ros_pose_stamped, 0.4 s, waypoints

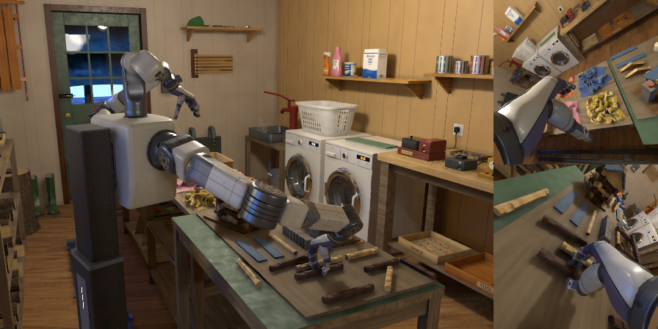R 419 -475 34, 0 0 -100, 24 97 0, 29, tips 15 25 124, 24 69 125, 6 69 125, -10 40 66, -21 40 59. L 480 380 436, 0 0 -100, -100 0 0, 96, tips 15 12 123, 21 -106 124, 4 -106 125, -13 -107 122, -28 -104 102. Base. Camera -593 -1330 685, 62 75 -23, 77 -64 0
right_pose: {position: {x: 0.4185, y: -0.4751, z: 0.0343}, orientation: {x: -0.123, y: -0.992, z: -0.001, w: 0.000}}
right_gripper: {position: 0.0290}
right_thumb: {thumb_x: 0.0151, thumb_y: 0.0249, thumb_z: 0.1240}
right_index: {index_x: 0.0236, index_y: 0.0688, index_z: 0.1253}
right_middle: {middle_x: 0.0061, middle_y: 0.0692, middle_z: 0.1254}
right_ring: {ring_x: -0.0099, ring_y: 0.0404, ring_z: 0.0659}
right_little: {little_x: -0.0209, little_y: 0.0396, little_z: 0.0593}
left_pose: {position: {x: 0.4797, y: 0.3797, z: 0.4360}, orientation: {x: 0.707, y: -0.707, z: 0.000, w: 0.000}}
left_gripper: {position: 0.0960}
left_thumb: {thumb_x: 0.0151, thumb_y: 0.0120, thumb_z: 0.1231}
left_index: {index_x: 0.0211, index_y: -0.1056, index_z: 0.1242}
left_middle: {middle_x: 0.0040, middle_y: -0.1062, middle_z: 0.1253}
left_ring: {ring_x: -0.0126, ring_y: -0.1069, ring_z: 0.1215}
left_little: {little_x: -0.0282, little_y: -0.1044, little_z: 0.1022}
base: {forward: 0.0000, left: 0.0000, turn_left: 0.000}

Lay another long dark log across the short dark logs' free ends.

right_pose: {position: {x: 0.4186, y: -0.4752, z: 0.0287}, orientation: {x: -0.123, y: -0.992, z: 0.000, w: -0.001}}
right_gripper: {position: 0.0276}
right_thumb: {thumb_x: 0.0150, thumb_y: 0.0270, thumb_z: 0.1240}
right_index: {index_x: 0.0236, index_y: 0.0663, index_z: 0.1253}
right_middle: {middle_x: 0.0061, middle_y: 0.0667, middle_z: 0.1254}
right_ring: {ring_x: -0.0099, ring_y: 0.0404, ring_z: 0.0661}
right_little: {little_x: -0.0206, little_y: 0.0396, little_z: 0.0593}
left_pose: {position: {x: 0.4798, y: 0.3799, z: 0.4358}, orientation: {x: 0.708, y: -0.707, z: 0.000, w: 0.000}}
base: {forward: 0.0000, left: 0.0001, turn_left: 0.000}
